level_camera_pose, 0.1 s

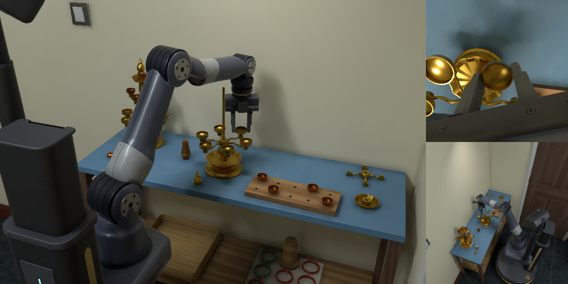R 89 641 1340, 0 100 0, 100 0 1, 41. Base. Camera 774, -1 46 89, 100 1 0
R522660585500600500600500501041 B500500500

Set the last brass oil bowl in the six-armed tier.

R523661585500600500600500501031
